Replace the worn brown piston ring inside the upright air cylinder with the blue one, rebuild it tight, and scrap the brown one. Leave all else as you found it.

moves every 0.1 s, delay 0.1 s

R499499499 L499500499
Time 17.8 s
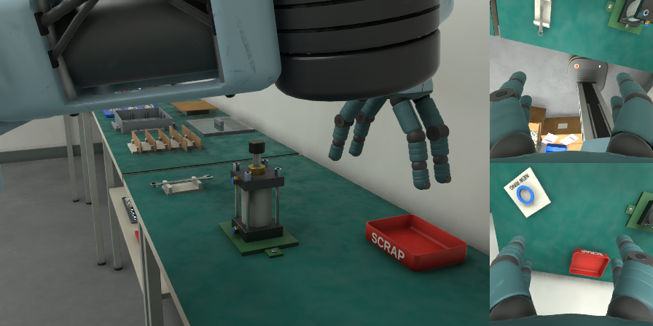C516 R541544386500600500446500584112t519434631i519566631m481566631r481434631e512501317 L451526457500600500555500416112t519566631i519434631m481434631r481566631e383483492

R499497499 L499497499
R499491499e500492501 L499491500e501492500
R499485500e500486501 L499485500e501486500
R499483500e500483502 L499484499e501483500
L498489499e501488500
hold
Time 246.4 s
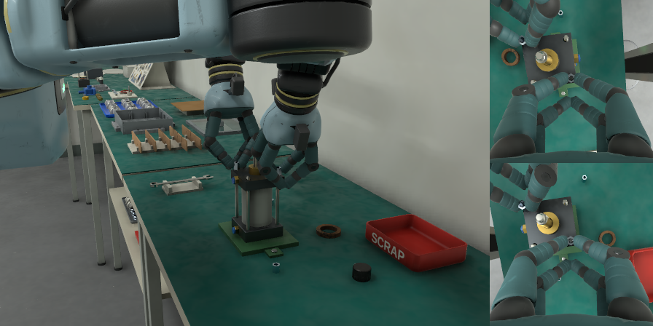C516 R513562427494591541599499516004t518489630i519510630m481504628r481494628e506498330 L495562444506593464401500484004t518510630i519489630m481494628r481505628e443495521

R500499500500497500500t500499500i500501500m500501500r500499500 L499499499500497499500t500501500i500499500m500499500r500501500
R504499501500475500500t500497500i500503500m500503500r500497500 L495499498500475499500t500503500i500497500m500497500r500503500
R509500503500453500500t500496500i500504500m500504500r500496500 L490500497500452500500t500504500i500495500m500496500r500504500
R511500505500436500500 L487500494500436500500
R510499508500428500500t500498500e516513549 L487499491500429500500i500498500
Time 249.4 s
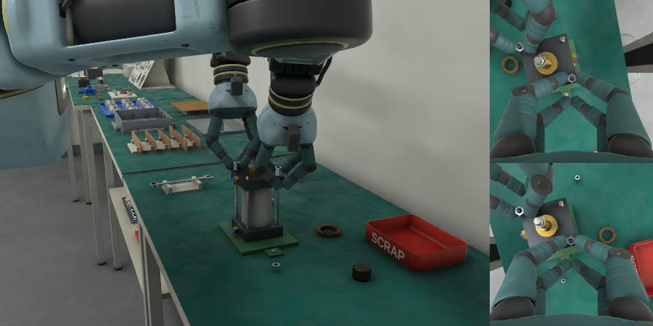C516 R513562427494591542599500515008t518487631i519512630m481507629r481493629e506497329 L495562444506593463401500484009t519513630i519488630m481492629r481507629e443494520

R510500508501428501500t500498500i500502500 L487499492500429500500r500504500
R508499511501426501500i500501500m500503501r500497501e514512559 L489499489499427500500t500502500i500498500m500496501r500506501
R505499513501426501500t500499500i500501500m500505501r500495501e511508570 L491499487499425499500m500495502r500506502
R502498515501426500500t500498501i500502501m500505502e505504574 L494499486499425499500t500502501m500495502r500505502
R499499515501426500500t500504501i500497501m500499502r500502502e499503576 L498499485500425499500t500497501i500504501m500501502r500499502
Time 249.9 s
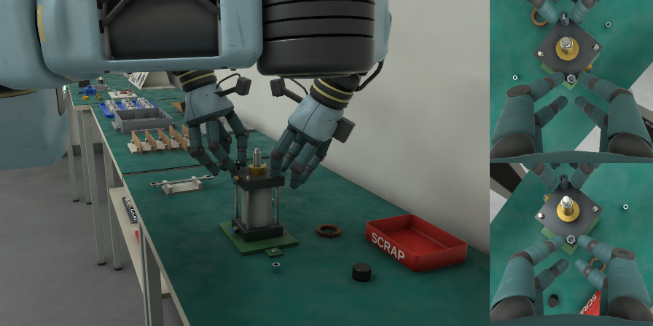C516 R517562429461591517542500591015t518484631i519516630m481512629r481487630e512503349 L491562441533593485458501409017t519516630i519483631m481486629r481514630e445484515

R497499515500425500500m500498501r500502501e491501571 L501499485500425499500m500503501r500497501
R495499513500429499500t500506500i500496501m500496501r500503501e488498563 L502499486500429499500t500495500m500504500r500496500
R495499509500450499500t500502499i500499499m500499499 L501499490500450499500t500499500i500501500m500501500r500499500
R497499504500478499500t501506497i500492497m500492497r500508497 L499499495500478499500t500493497i500510496m500510496r500490496
R501500497500515499500t501510495i500485493m500485493r500515493 L497500502500515499500t500487494i500520490m500519491r500480491
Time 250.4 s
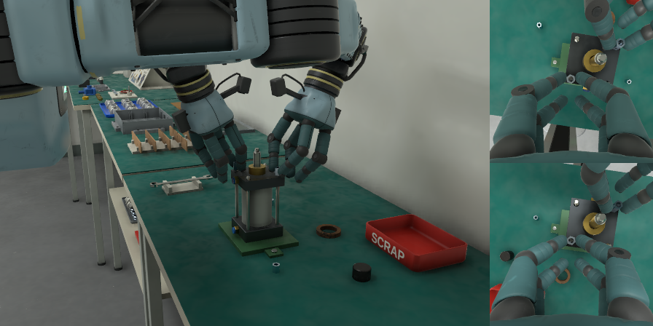C516 R516562434463590478446499584009t518488632i519513631m481512631r481488631e509503375 L492562436531593520554501416010t519513631i519486632m481487631r481513631e460482494

R503500491499545499500t500513494i500481491m500482491r500519490 L496500508500545500500t500483491i500527485m500526486r500474486
R503500487499564499500t500513493i500481490m500485491e510501445 L496500512500564500500t500485493i500525487m500519489r500481489e470500550
R501499485500572500500t500514494i500480490m500485492r500516492e507498433 L497499514500572500500m500518490e462504555
R498499485500574500500t500515493i500480489m500484491r500516491e502496428 L500499514500574500500t500487494i500524487e459508554
R495499485500575500500t500516493i500477488m500482490r500519489e495495428 L503499514499575499500i500523488e460514547
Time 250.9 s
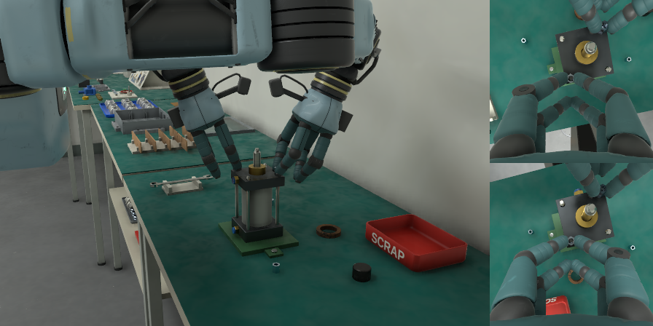C516 R517562432458591499498500600004t518490630i519510630m481505628r481494628e512503361 L491562439536593502502501400004t518509630i519489630m481495628r481505628e452482506

R492499487500575501500e490493433 L507499513499575499500m500517490r500483490
R489499488501575501500i500478488e485489438 L509499511499575499500
R487499491501574501500r500518490e484485450 L512499508500574499500i500522488m500517491
R486499494501570501500t500515493i500479489m500483491r500517490 L513500506499571499500r500483491
R489499497501549501500 L509499503499551499500t500487494
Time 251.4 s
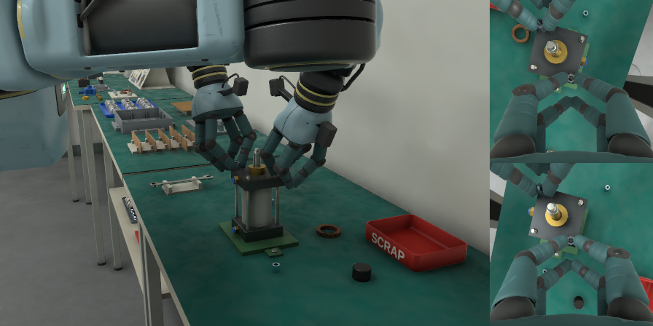C516 R515562427480591536587499549004t518490630i519510630m481505628r481495628e508500334 L493562443518593469413500450004t518510630i519489630m481495628r481505628e441489520

Rt500511496i500485493m500488494r500512494 Lt500490496i500517492m500513493r500487493
Rt500504499i500495498m500496498r500504498 L501499500500509499500t500496499i500506498m500504498r500496498
R499499500500501500500t500499500i500501500m500501500r500499500 L500499500500501500500t500501500i500499500m500499500r500501500
Rt500497500i500503500m500503500r500497500 L499499499500499500500t500503500i500496500m500497500r500503500
R500500500500499500500t500495500i500504500m500505500r500496500 Lt500504499i500495500m500495500r500505500
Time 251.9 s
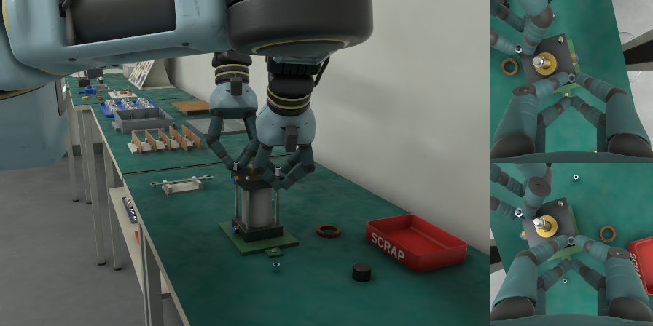C516 R513562427497591542600500508006t518489631i519511630m481506629r481493629e506497329 L495562444503593463400500492006t518511630i519489631m481494629r481506629e443494520

hold
Rm500504501r500495501 L499500500t500502500m500496500r500505500
Rt500498500i500502500m500505501r500494501 Lt500502501i500498500m500495501r500505501
Ri500502500m500505501r500494501 Lt500502501i500498500m500494501r500505501
Rm500505501r500495501 Lt500502501m500495502r500505502
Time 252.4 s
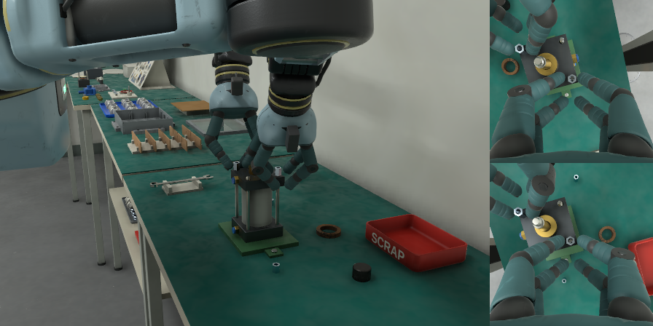C516 R513562427496591542600500509015t518484631i519515630m481512629r481488629e506497329 L495562444504593463400500491016t518516630i519484631m481488629r481513629e443494520

R499499500500496500500t500499500m500504501r500497501 L498500500500496500500
R503499501500476500500r500498501 L494499499500476500500m500498501
R507499502500454500500i500501501 L490499497500453500500
R510499505500436500500m500501501 L487498495500436500500m500499500r500501500
R510498508500429500500e515512547 L487498492500429500500
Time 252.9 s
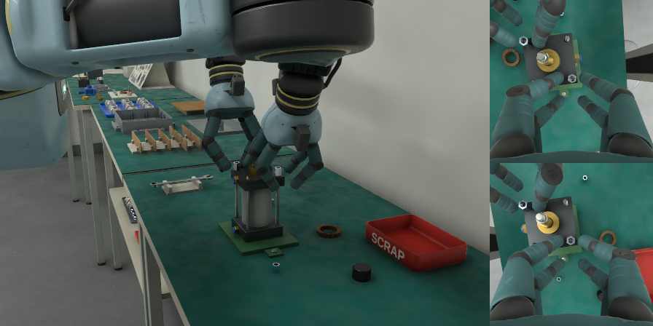C516 R514562427487591540595500530019t518482631i519517631m481517630r481483631e507498331 L494562444512593465405500469019t518517631i519482631m481483631r481517631e442492521

R508499511501426501500e515510562 L489499489499426500500
R506499513501425501500e511508570 L491499487499425499500
R502499514501425501500e505506573 L495499486499425499500
R499499515501425500500t500504500i500494500m500495500r500505500e498504573 L498499485500425499500t500495500i500504500m500504500r500495500
R496499515501426499500e493503571 L501499485500425499500
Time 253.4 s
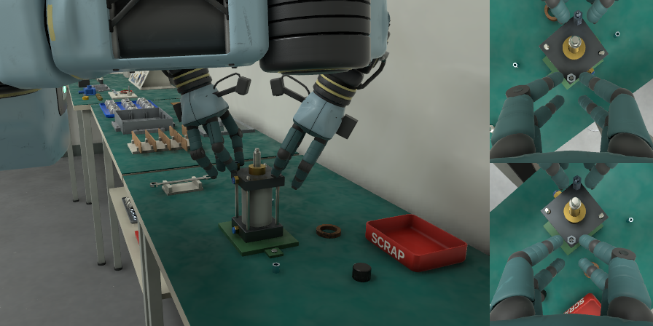C516 R517562430458590509521500598019t518482631i519518631m481518631r481483631e512503355 L491562440536593492478500402019t518517631i519482631m481482631r481518631e448481511

R495499513500430499500t500504500i500494500m500495500e489501564 L502499486500429499500t500495500m500504500
R495499509500450499500t500504500i500496500m500495500r500504500e490497542 L501499490500450499500t500496500i500504500m500504500r500495500
R497500503499478499500t500502500i500495499m500496499r500503499e495499521 L499499495500478499500i500504500m500504500
R501500496499515499500t500509496i500484492m500485493r500515493 L497500503500516499500t500499500i500501500m500501500r500499500
R503500491500545499500t500516492i500473485m500475486r500525486 L496500509500545500500t500493497i500509496m500509496r500491496
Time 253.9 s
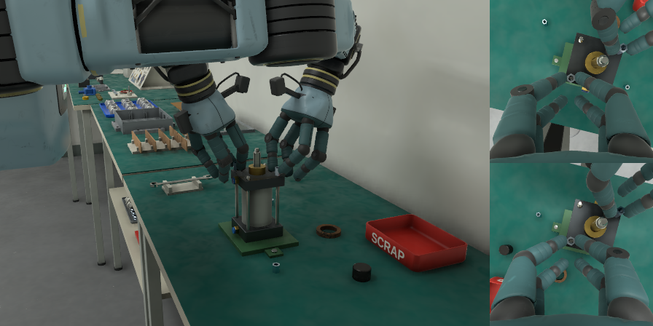C516 R516561434465590476442499581008t518487631i519512632m481511631r481489631e509503376 L492561436530593522558500419008t518511631i519487631m481488631r481511631e460480492

R503500487500564499500t500517491i500473484m500477486r500523486e510501445 L496500512500564500500t500487493i500518491m500517491r500482491
R502499485500572499500r500520489e507498433 L497500513500572500500t500486493i500519491m500518491r500482490
R499499484500575500500t500515493i500474485m500481489r500519489e501495427 L499499514500574500500t500488494i500517492m500513493r500487493
R495499485500576500500e495493427 L502499514499575499500t500488494i500518491m500513493r500487493
R492499486500576501500e489490430 L506499513499575499500t500487494i500519490m500514492r500486492
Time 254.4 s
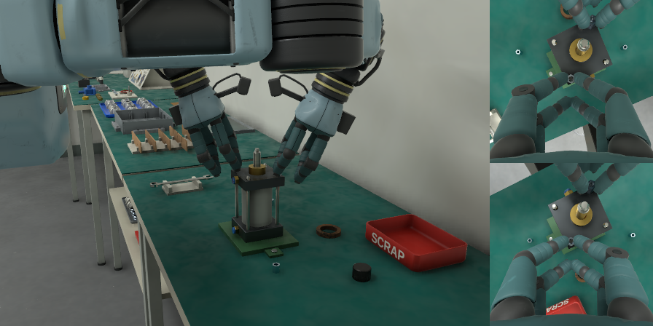C516 R517562431459591508518500598004t518490629i519510631m481505628r481495628e512503355 L491562440536593494481501402005t519510630i519489630m481494628r481505628e449481510

R490499487501575501500 L509499511499575499500
R487500490501575501500 L511499509499574499500
R486500492501571501500 L512499507499570499500
R489499495502550501500 L509499504498550500500i500520490m500515492r500485492
Rt500511495i500480490m500485492r500515492 Lt500490496i500516493m500512495r500489494
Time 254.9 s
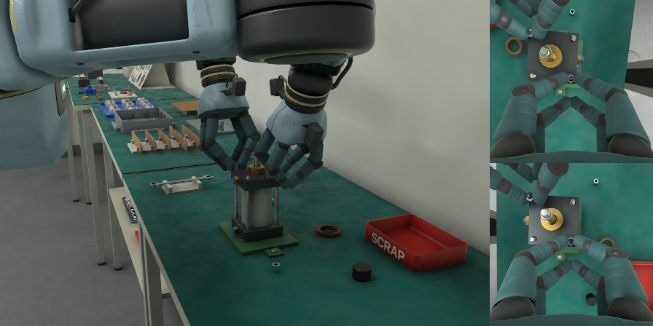C516 R514562427488591539595499531004t518490630i519510631m481505628r481495628e507498331 L494562444512593466405500469004t519510630i519489630m481494628r481505628e442491520

R496499499501509501500t500504499i500493498m500495498r500505498 L501499501499509500500t500496499i500505498m500504498r500496498
R499499499500498501500t500499500i500501500m500501500r500499500 L499499500500497499500t500501500i500499500m500499500r500501500
R503499500500476500500t500497500i500503500m500503500r500497500 L495499499500475499500t500503500i500497500m500497500r500503500
R508500502500453500500t500496500i500504499m500504500r500496500 L491499497501452500500t500504499i500495500m500496500r500505500
R510500506500436500500e514512534 L488499494500435500500e493470496
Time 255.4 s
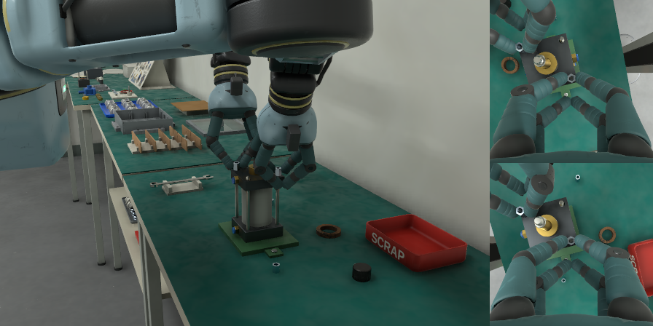C516 R513562427494591542599500516008t519488630i519512631m481507629r481493629e506497329 L495562444506593463401500485009t519512631i519488630m481492629r481507629e443493520

R510499509500428501500t500499500i500504499m500505500r500496500e516512549 L487499491500428500500i500498500e503467487
R508499511501426501500t500499500i500503500m500506501r500494501e515510561 L489499489499426500500t500502500m500497500r500504500e516470475
R505499513501425501500t500498501m500506502r500494502e511509568 L491499488499426499500t500502501i500499501m500495502r500505502e527477464
R503499514501425500500i500502501m500505502r500495502e505507573 L495499486499425499500t500502501m500495502r500506502e535483455
R500499515501425500500t500503501i500496501m500498502r500501502e499505574 L498499485500425499500t500497501i500503501m500500502r500500502e539490447
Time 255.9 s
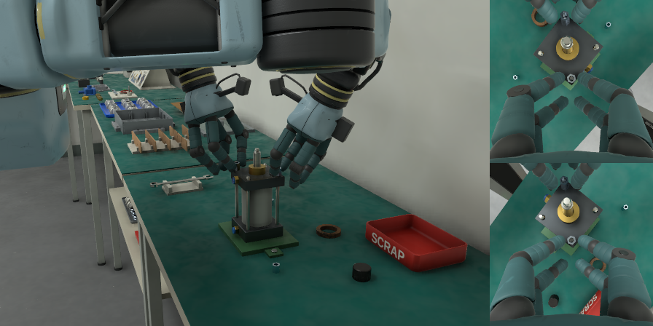C516 R517562429461591517542501591016t519484630i519516631m481514630r481486629e512502349 L491562441533593485458501409016t519516630i519484630m481488629r481513629e445481514

R497499515501426499500i500496500m500497501e492502571 L501499485500425499500i500504500e538495443
R494499513500430499500t500505500i500495500m500495500r500504500e489500563 L502499486500429499500t500496500i500505500m500503501r500497501
R495499509500450499500t500503499i500495499m500495499r500504499e490499542 L501499490500450499500t500496500i500505500m500504500r500496500
R497499504499478499500t500510496i500485494m500485494r500515494e494499519 L499499495500478499500t500494498i500510497m500509497r500491497
R501500497500515499500t500516492i500477488m500477487r500523488e503501491 L497500502500515499500t500487494i500521490m500519490r500481490
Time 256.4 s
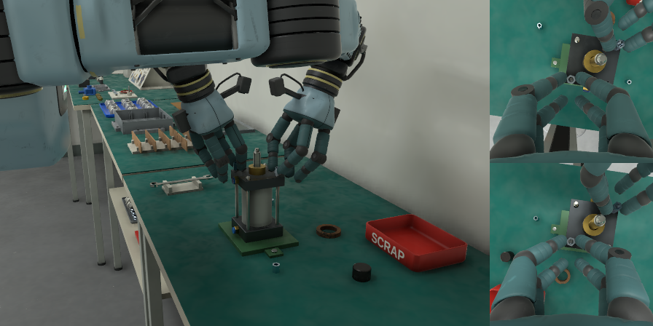C516 R516562434463590478446499584009t518487631i519512631m481512631r481488631e510503375 L492562437531593521554501416009t519512631i519487631m481488631r481512631e459479493

R503500491500545499500m500481489 L495500508500545500500i500520489m500518490r500482490
R503500487500564499500i500480489m500484491r500516491e510502444 L495499512500564500500t500488495i500520490m500514493r500486493
R502500485500572500500t500514494e507499434 L497499514500572500500t500488495
R499499485500575500500i500479489m500484491r500516491e501495428 L500499514499574500500t500487494i500520490m500514493r500486493
R495499485500575500500t500514494i500478489m500483491r500517491e495495427 L503499514499574500500
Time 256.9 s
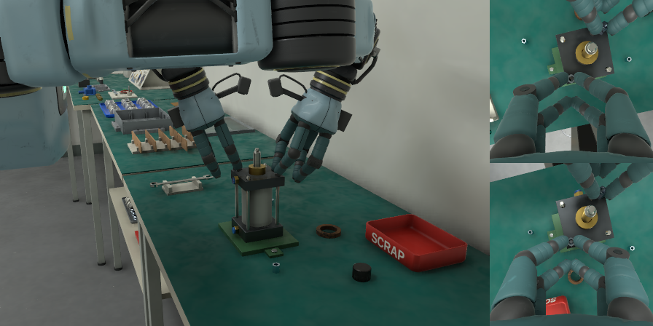C516 R517562432458591499497500600004t518490630i519510630m481505628r481494628e512503361 L491562439537593501502501400004t519510630i519490631m481495628r481506628e452479505

R492500486500575501500e490493433 L506499512499574499500
R490500488501575501500e486489441 L509499511499574499500t500488495i500519491m500513494r500487494
R487500490501575501500e484485451 L511500509499575499500
R486500493501571501500t500513494i500480489m500485491r500515491e486483466 L512499506499571499500
R489500495501550501500i500481490m500485492r500514492 L509499503499551499500t500489495i500517492m500512494r500488494
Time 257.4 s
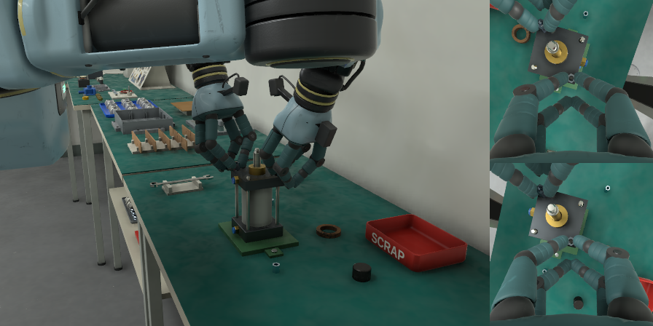C516 R515562427480591536587499549004t519490630i519510630m481505629r481494629e508499334 L493562443518593468413500450004t519510630i519490631m481495629r481506629e441487520

Rt500509496i500485493m500489494r500511494 Lt500492497i500513495m500509496r500491496
Rt500503499i500495498m500496498r500504498 L501499500500509499500t500497499i500504499m500503499r500497499
R499499499500497500500t500499500i500501500m500501500r500499500 L499499500500497499500t500501500i500499500m500499500r500501500
R504500500500475500500t500497500i500503500m500503500r500497500 L495500499500475500500t500503500i500497500m500497500r500503500
R508500502500452500500t500495500i500504500m500505500r500495500 L490500497500452500500t500504500i500495500m500495500r500505500
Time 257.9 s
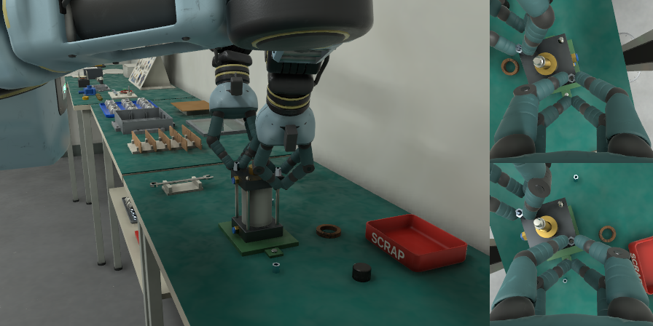C516 R513562427496591542600500509007t519489630i519512631m481506629r481493629e506496329 L495562444504593463400500491007t519512631i519489631m481494629r481507629e443492520

R510500505500435500500t500494500i500505500m500508501r500493501 L487500494500436500500t500506500i500494500m500492501r500508501
R510499509501428501500m500508502r500493502 L487499491500429500500i500494500m500492501r500508501
R508499512501426501500t500498501m500507502r500494502e515512562 L489499489499426500500t500502500i500495500m500493501r500506501
R506499514501425501500r500496501e510508568 L491499488499425500500r500504501
R502499514501425500500i500501500e505506573 L495499486499425499500i500499500
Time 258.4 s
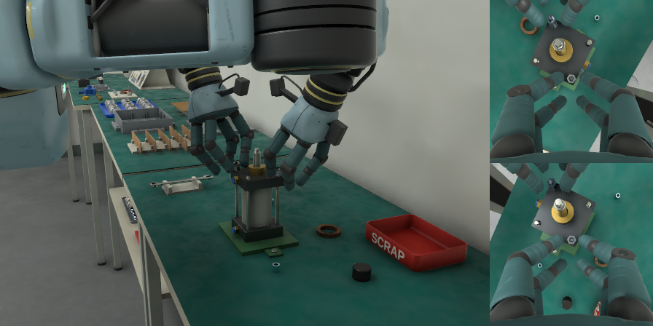C516 R516562428466591525560501580019t519482631i519517631m481515631r481485630e511502343 L492562442529593478440501420020t519518631i519482631m481485630r481516630e443482517

R500499515501426500500t500505500i500495500m500495500r500504500e498502574 L498499485500425499500t499495500i500505500m500504501r500496501
R496499514501426499500i500495500m500495500r500504500 L501499485500425499500i500505500m500504500
R495499513500430499500t500505500m500495500r500504500 L502499486500429499500t500495500i500505500m500504500r500495500
R495499509500450499500m500498500 L501499490500450499500t500496500i500505500m500505500r500496500
R497499504499478499500t500507497i500490496m500490496r500510496 L499499495500478499500t500499500i500501500m500501500r500498500
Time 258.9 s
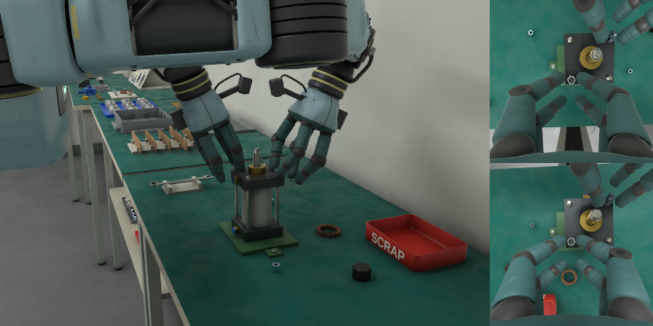C516 R516562433460590484460499592010t519487631i519513631m481512631r481487631e510503371 L492562437533593515541501409012t518513631i519485631m481486631r481513631e457478496

R501500497499515499500t500514493i500479490m500479489r500520490 L497500502500515499500t500494497i500510496m500510496r500489495e494497510
R503500491500545499500t500519490i500473484m500473484r500526485e508498464 L495500508500545500500t500488494i500519491m500518491r500481490
R503500487500564499500t500517492i500476486m500480488r500520489 L496500512500564500500t500485493i500523488m500521489r500478488
R501499485500572499500 L497499514500572500500i500523488m500518490r500482490
R498499485500574500500 L500499514500574500500t500485493i500523487m500519489r500481489
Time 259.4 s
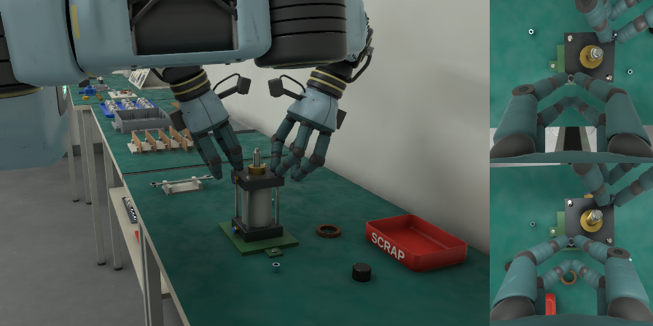C516 R517562433459591491477500597004t519490630i519510630m481505628r481494628e511503367 L491562438536593509523500403005t519510630i519489630m481494628r481505628e455477500

R495499485500575501500t500515493i500476487m500481489r500519489e495494428 L503499514500575500500e463515548
R492500486500575501500e490490432 L506499513499575499500t500486493i500522488m500518490r500482490e469519538
R490500488500575501500i500477487m500482489r500518490e485485439 L509499511499574499500
R487500490501575501500 L511500509499574499500
R486499493501571501500m500482490 L512499507499570499500
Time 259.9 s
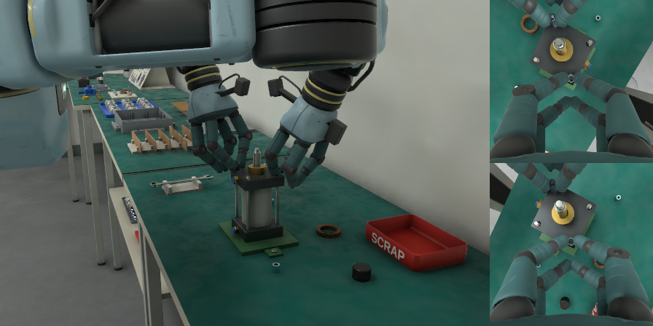C516 R515562428473591531574500567004t519490630i519510630m481505628r481494628e509500339 L492562442524593473426500433004t519510630i519489630m481494628r481504628e441484518

R489499496502550501500t500514493i500477488 L509499504498550500500
Rt500511495i500482491m500486493r500513493 L505499502499527500500t500490495i500516492m500513493r500487493
Rt500504499i500494498m500495498r500505498 Lt500496499i500506498m500505498r500496498
R498499499500501500500t500499500i500501500m500501500r500499500 L500499500500501499500t500501500i500499500m500499500r500501500
Rt500497500i500503500m500503500r500497500 Lt500503500i500496500m500497500r500503500
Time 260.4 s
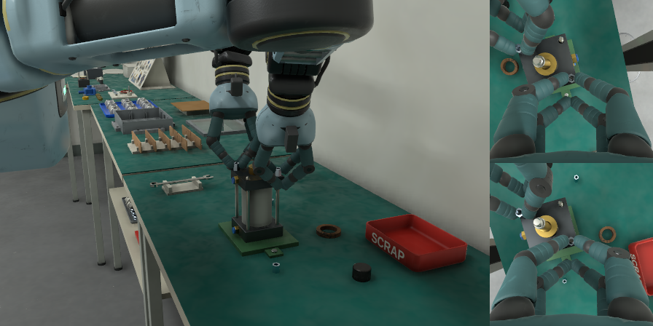C516 R513562427497590542600500508005t519490630i519511630m481505629r481494628e506496329 L495562444503593463400500492005t519511630i519489630m481494629r481505629e443493520

Rt500496500i500504500m500504500r500496500 Lt500504500i500495500m500495500r500504500
hold
Li500498500
Rt500498500i500502500m500505501r500495501 Lt500501500i500498500m500496501r500506501
Rt500498500i500502500m500506501r500494501 Lt500502500m500495501r500507501
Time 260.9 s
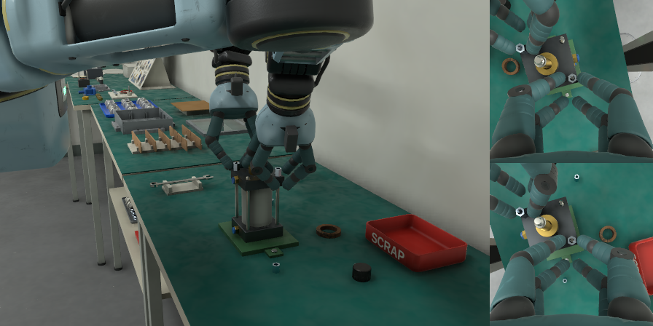C516 R513562427496591542600500509014t519485630i519515631m481510629r481490629e506496329 L495562444504593463400501491015t519515630i519484630m481489629r481509629e443493520

R502500500500487500500t500498501m500506502r500494502 L496499499500487501500i500498501m500495502r500507502
R507500502500464500500m500505502 L491499498501464501500t500502501e492481501
R511500504500443500500i500501500m500503501r500497501 L488499496500443501500m500497501r500503501e491470497
R511499507500431500500t500499500 L486499493500432500500
R509499510501427500500m500501500 L487499490499428500500
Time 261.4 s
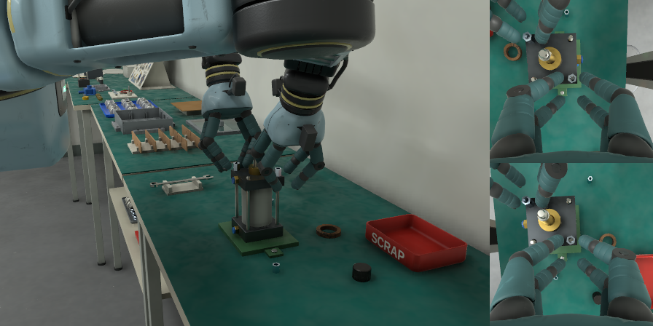C516 R514562427484591538592500539018t519483631i519517631m481516631r481484631e507498332 L494562443515593467408500460019t519518631i519482631m481483631r481517631e441488520

R507499512501426500500t499499500 L490499488499426500500
R504499514501426500500e508507571 L493499487499425499500
R501499514500425500500e502504576 L496499486499425499500
R498499515500425500500t500505500i500496500m500495500r500504500e495503574 L499499485500425499500t500494500i500506500m500505500r500496500
R495499515500425500500e489501569 L502499485500425499500
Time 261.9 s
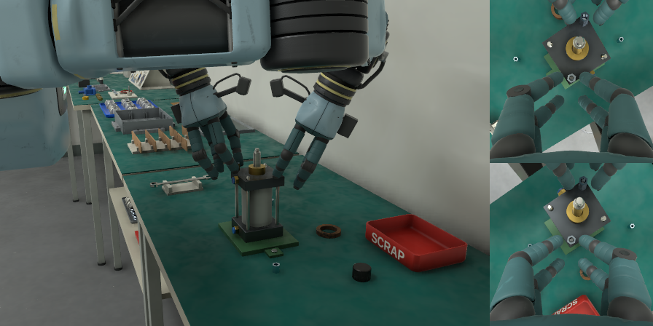C516 R517562431458591505511500599019t518482631i519518631m481517631r481482631e512502358 L491562440536593496489500401020t519518631i519482631m481482631r481518631e449476507

R494499512500439500500t500505500i500496500m500495500 L502500488500438499500t500494500i500506500r500496500
R496499506500463499500t500505500i500496500m500496500r500504500 L501499492500462499500t500496500i500504500m500505500r500496500
R499499500500497499500i500496500m500497500r500504500 L498499499500497499500t500499499i500502499m500501500r500499500
R502500494500531498500t500503499i500497499m500496499r500503499 L496500506500532500500t500492496i500513494m500511495r500489495
R503500489500556499500t500508496i500488495m500487494r500511495e510500454 L495500511500556500500t500488494i500519491m500516492r500484492e476500545
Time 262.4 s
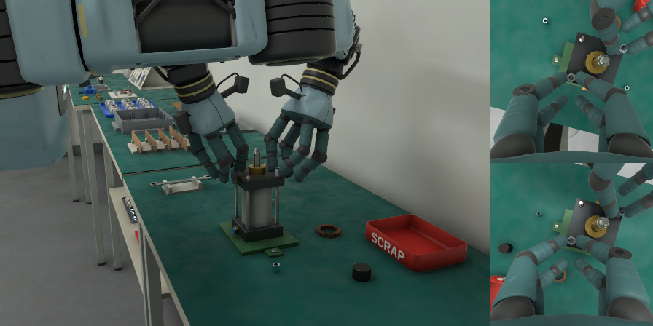C516 R516562434464590476443499582008t518488632i519512631m481511631r481488631e509503376 L492562436530593521558500418008t519512632i519488632m481488631r481513631e459476491

R502500486500569500500t500513493i500480490m500480490r500518491e509498439 L496499513500569500500t500488494i500519491m500516492r500484492e467502554
R499499485500574500500t500512494i500483491m500485492r500514493e504496431 L498499514499573500500t500487494i500520490m500513493r500487493e462507555
R496499485500575501500i500482492r500513494e499495429 L501499514499575500500t500485493i500522488m500515492r500485492e462513552
R494499486500575501500t500512495i500482491m500487493r500514493 L504499513499574499500
R491499487500575501500t500513494i500481490m500486492 L507499512499574499500
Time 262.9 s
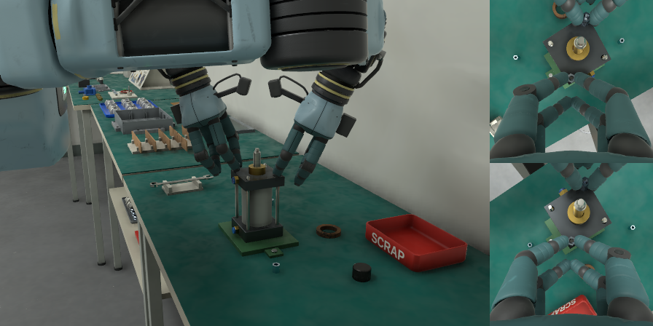C516 R517562430461591512530500595005t518490630i519511630m481504628r481493628e512502352 L491562440534593489470499405004t519510630i519490631m481495628r481506628e446478511

R488499490501575501500r500515492 L510499510499574499500
R487499492501574500500e484482457 L512499508499575499500
R488499495502561501500 L511499505499562499500
R492499498501537501500 L506499502499539499500
R496499499501516501500t500507498i500490496m500492497r500508497 Lt500493497i500511495m500507497r500493497
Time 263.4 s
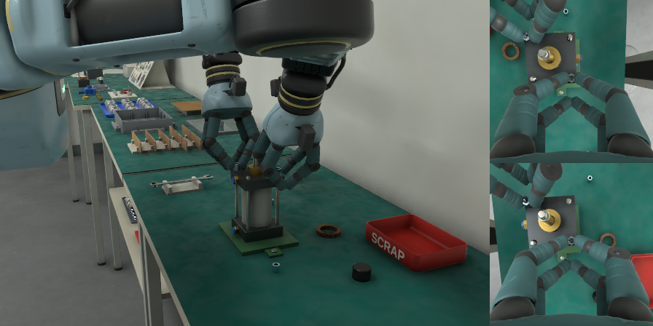C516 R513562427491591541598499522004t518490630i519511630m481504628r481493628e506496331 L494562444507593464403499477004t519510630i519490631m481495628r481506628e442490520

Rt500499500i500500501m500501500r500499500 L500499500500504499500t500499500i500499500m500501500r500501500
R502499500500487500500t500498500i500502500m500502500r500498500 L497499500500487499500t500502500i500498500m500498500r500502500
R506499502500463500500t500496500i500504500m500504500r500496500 L492499498500464499500t500504500i500496500m500496500r500504500e490481502
R510500504500442500500t500496500i500504500m500504500r500496500 L489500496500443500500t500504500i500496500m500495500
R511500507500431500500i500502500r500497500 L487500493500431500500
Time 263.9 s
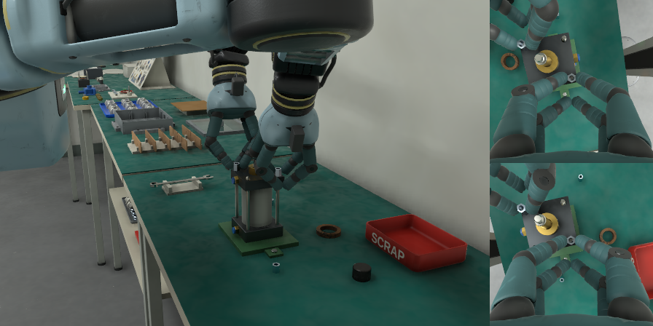C516 R514562427491591541597500522010t518487631i519513631m481507629r481491629e506496330 L495562444508593464403500477010t519513631i519487631m481493628r481508628e442490520

R509500510501427500500i500502500m500506501r500497501 L487499490500427500500t500502500i500497500r500502500
R507499512501426500500t500499500 L489499488499426500500r500501500
R504499514501425500500t500499500m500505501r500497501e508508571 L493499487499426500500i500498500e528476457
R501499515501425500500t500499500i500502500m500504501r500496501e502504576 L496499486499425499500t500501500m500497501r500503501
R498499515500425500500t500504500i500496500m500498501r500502501e495501575 L500499485500425499500t500496500i500504500m500499502r500501503
